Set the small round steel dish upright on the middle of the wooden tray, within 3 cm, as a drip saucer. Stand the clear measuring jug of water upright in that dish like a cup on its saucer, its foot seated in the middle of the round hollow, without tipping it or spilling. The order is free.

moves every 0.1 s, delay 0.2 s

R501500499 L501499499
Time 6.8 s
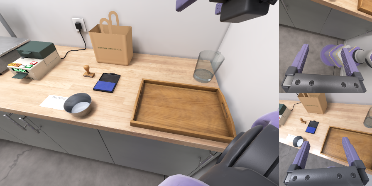C547 R526515314479552583598511518068e579523287 L405558237521568570598484486068e424560170

hold
R502500501499500501500
R504501504498501502500
R506504507496501503500
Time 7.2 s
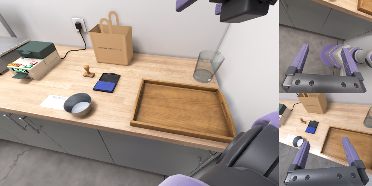C547 R526515314478552583598511518068e579524287 L405557237521568570598484486068e424560170

R508506510494501505500
R509508513493501506500
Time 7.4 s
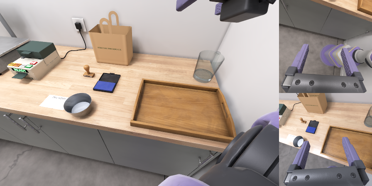C547 R526515316478553582598513517068e579525287 L405557237521568570598484486068e424560170

R509511516492501507500
R508515518491501508500
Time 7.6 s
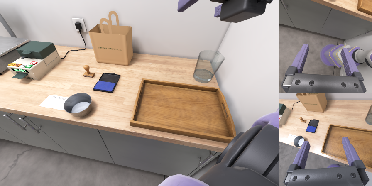C547 R528517318476557579597519516068e580529287 L405557237521568570598484486068e424560170

R507519520489500509500e499524503 Le500501500
R504523523488498510500e495527506
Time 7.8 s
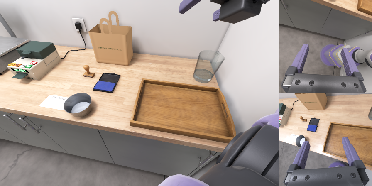C547 R530520322473560575596525514068e581533287 L405557237521568570598484486068e423560170

R498529525487497510500e492530508
R493534525487496510500e489530508
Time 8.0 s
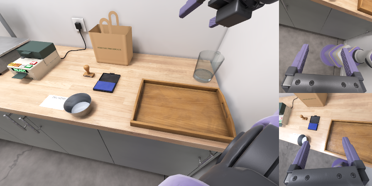C547 R531524327468564570594533512068e580539288 L405557237521568570598484486068e423560170

R485537524487493510500e484531510
R475541522488491509500e477531513 L501500499
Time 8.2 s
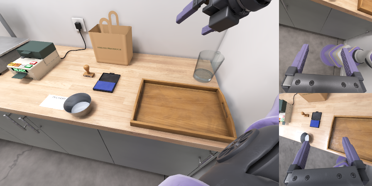C547 R530532333461568562590542510068e577546290 L405557237521568570598484486068e423560170

R463543519489489507500e472528515
R452542514490486505500e468524516
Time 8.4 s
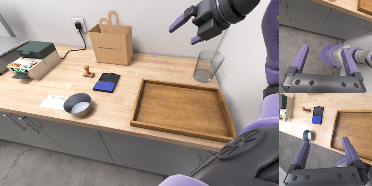C547 R526541339452571552586550511068e573553292 L405557237521568570598484486068e423560170

R443541508491483503500e463520517
R435538500494481501500e458516517
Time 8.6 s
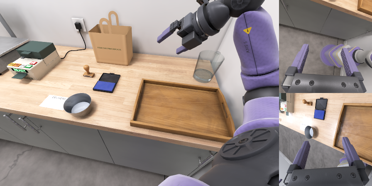C547 R517551343444572541582555514068e566559296 L405557237521568570598484486068e423560170

R429533493497480499500e455511516
R426529486500479496500e453504515
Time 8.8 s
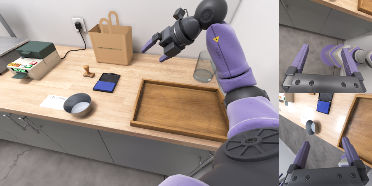C547 R504560345438574528579558522068e557562300 L405557237521568570598484486068e424560170

R427525479504477494500e452499513
R431521474507477493500e452495510
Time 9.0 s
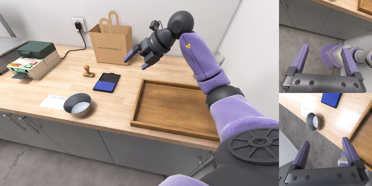C547 R487567344436575516575557533068e547563303 L405557236521568570598484486068e424560170

R437517473510477491500e453489508
R444514473513478490500e455485505
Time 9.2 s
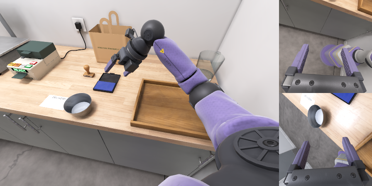C547 R471573339438578508571551548068e537563306 L405558236521568570598484486068e424560170

R452511475516479490500e458482502
R460509478518480489500e462479500
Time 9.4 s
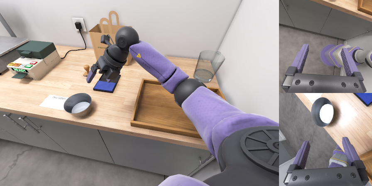C547 R457577334444583504565541564068e527559307 L405558236521568570598484486068e424560170

R468507483519482489500e465480497
R475504488519485490500e469482495
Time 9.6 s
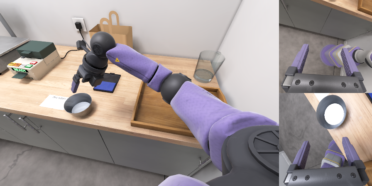C547 R447580329451587506557527578068e519555307 L406558236521568570598484486068e425560170

R481502492518487491500e474481495
R485500496517488492500e478483494
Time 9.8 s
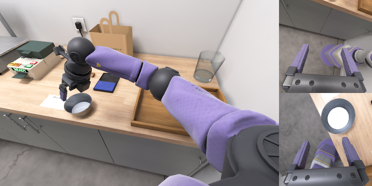C547 R440582326457590512548511587068e512551307 L406558236521568570598484486068e425560170

R489498499515490494500e481486494
R492497500512493495500e485489494
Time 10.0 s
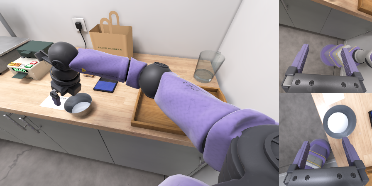C547 R435582325463590521539495592068e508547306 L406558236521568570598484486068e425560170

R495497500510495496500e487490495
R497498500507496497500
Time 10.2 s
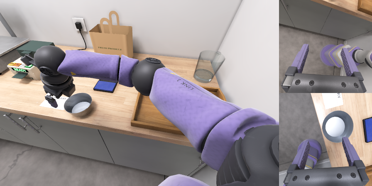C547 R433582325465590528532483593068e505545305 L406558236521568570598484486068e425560170

R500498500
R502499500501500500500
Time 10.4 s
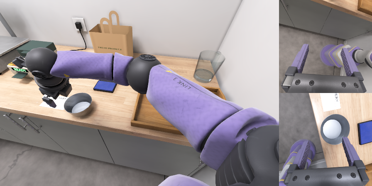C547 R431582325467589533528476593068e503543304 L406557236521568570598484486068e425560170

hold
hold
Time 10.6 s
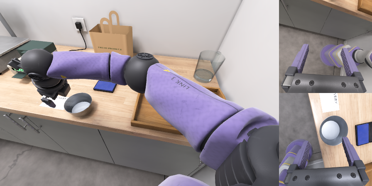C547 R431581325468588534527474593068e503543304 L406557236521568570598484486068e425560170

hold
hold
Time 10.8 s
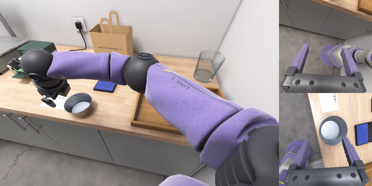C547 R431581325468588534527474593068e503543304 L406557236521568570598484486068e425560170

R503498499
R504498498
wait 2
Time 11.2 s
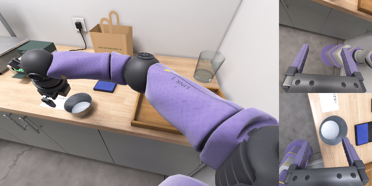C547 R431581325468588534527474593068e503543304 L406557236521568570598484486068e425560170

hold
R502502500 L502502500e498503503
R502509500e497509499 L502509500e497515507
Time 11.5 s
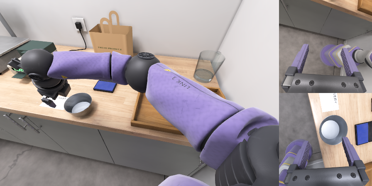C547 R431581325468588534527474593068e503543304 L406557236521568570598484486068e425560170

R502518499e497517500 L502517499e496525510
R501523499e498522500 L501522500e497530510
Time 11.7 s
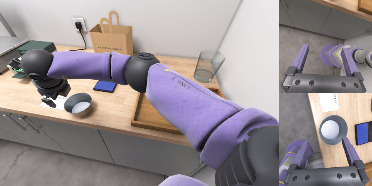C547 R431582325468588534527474593068e503544304 L406558236521568570598484486068e424563171

R502525500e498523500 L501525500e499530509
R502522500e498521501 L502522499e499526507
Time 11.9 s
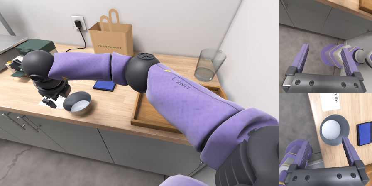C547 R432582324468588534527474593068e503544304 L406558236521568570598484486068e424565173

R502518499e498519501 L503518499e497523507
R502515499e498518501 L502515499e495521507
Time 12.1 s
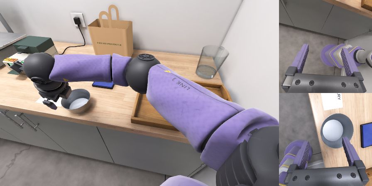C547 R432584324468588534527474593068e504545304 L406560236521568570598484486068e425567174

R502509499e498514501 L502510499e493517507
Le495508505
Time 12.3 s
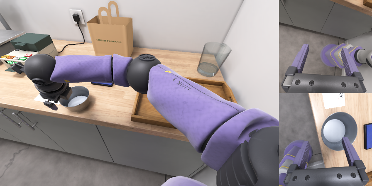C547 R432583323468588534527474593068e504544304 L407559235521568570598484486068e425568175

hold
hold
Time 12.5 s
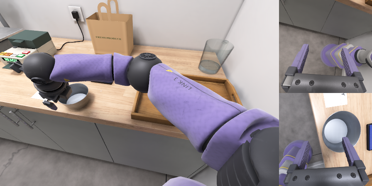C547 R433581323468588534527474593068e505542304 L407557234521568570598484486068e424567175

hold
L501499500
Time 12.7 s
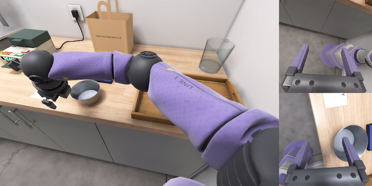C547 R433581323468588534527474593068e505542304 L407557234521568570598484486068e424567175

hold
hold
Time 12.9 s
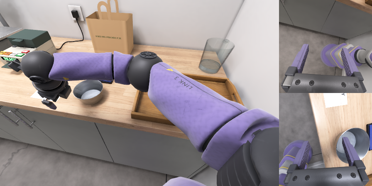C547 R432581323468588534527474593068e504542304 L407558234521568570598484486068e424567176

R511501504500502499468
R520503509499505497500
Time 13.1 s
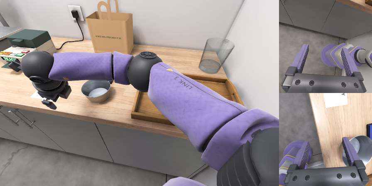C547 R432581323468588534527474593068e504542304 L407557235521568570598484486068e424567176

R525506513498507496500
R525509514499507497500
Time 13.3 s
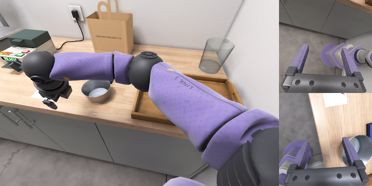C547 R435582324470589535529474592067e507542306 L407557235521568570598484486068e424567176

R518512511499505498500
R509515506499503498500
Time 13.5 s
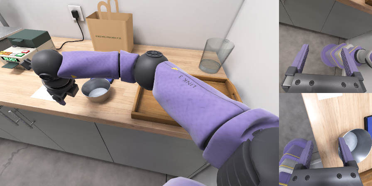C547 R440584327474590535533474591038e510543307 L407557235521568570598484486068e424567176

R503518504
R500519503
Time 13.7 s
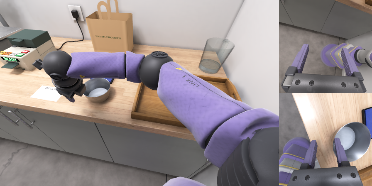C547 R443587329477591535536475590036e511545307 L407557234521568570598484486068e424567175

R500516503
R501516503500500500464
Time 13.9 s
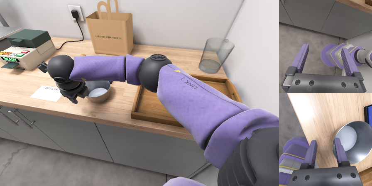C547 R443591330477591535536474590036e510546306 L407557234521568570598484486068e424567176

R501508501
hold
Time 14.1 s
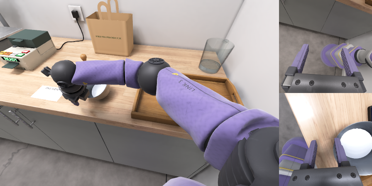C547 R443595331478591535536474590036e509548306 L407557235521568570598484486068e424567176

hold
hold
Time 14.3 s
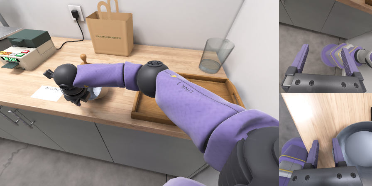C547 R443596331478591535536474590013e509549305 L407557235521568570598484486068e424567175

hold
R502498500
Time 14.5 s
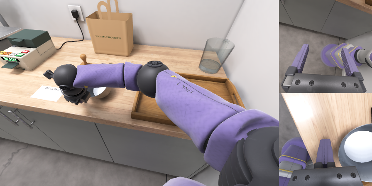C547 R443596331478591535536474590000e509549306 L407557234521568570598484486068e424567175

R502492500
R502483499
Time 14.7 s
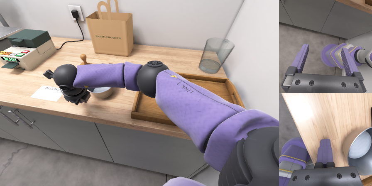C547 R443596331478591535536474590000e510548306 L407557234521568570598484486068e424567175

R507475499
R512470499
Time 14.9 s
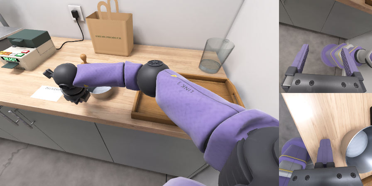C547 R443594331478591535536474590000e510547306 L407557234521568570598484486068e424567175

R516474499
R516482499
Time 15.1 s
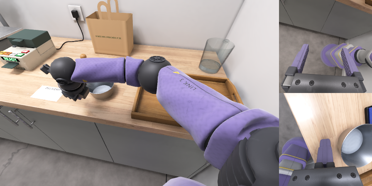C547 R445588331478591535536474590000e513544308 L407557234521568570598484486068e424567175

R510491500
R504497500
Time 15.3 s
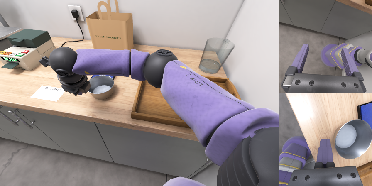C547 R448582331477591535536474590000e516542309 L407557234521568570598484486068e424567175

hold
hold
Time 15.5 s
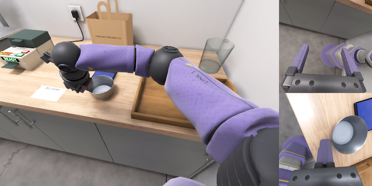C547 R449581331477591535536474590000e516542309 L407557234521568570598484486068e424567175

R505501502501500502536
R509502505501500503500
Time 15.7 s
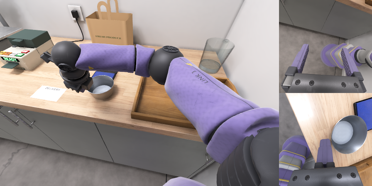C547 R449581331478591535536474590000e516542309 L407557234521568570598484486068e424567175

R510502506501500503500
R510503506501500502500
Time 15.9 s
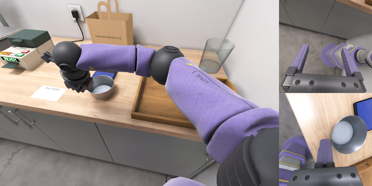C547 R450581332476590536537474589006e519542310 L407557234521568570598484486068e424567176

R509504506501500502500
R507506506501500503500
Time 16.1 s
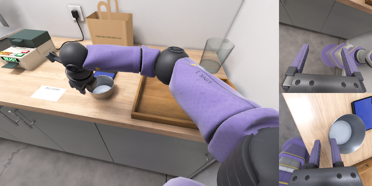C547 R452582333474589537537474589034e521543310 L407557234521568570598484486068e424567175

R505512506
R503517505
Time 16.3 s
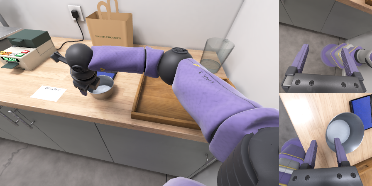C547 R454583335473589537537474589036e523544310 L407557234521568570598484486068e424567175

R500518505
R498519504
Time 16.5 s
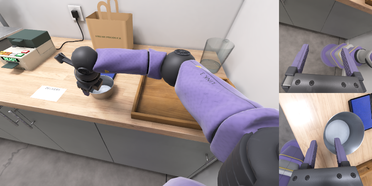C547 R454587336472588537538474589036e523546310 L407557234521568570598484486068e424567175

R499517503
R500514501501500501500
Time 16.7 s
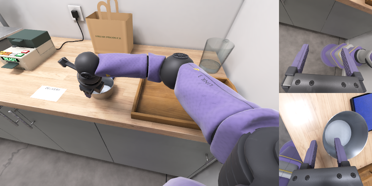C547 R454591337472588537538474589036e522548309 L407557234521568570598484486068e424567175

R501507500
hold
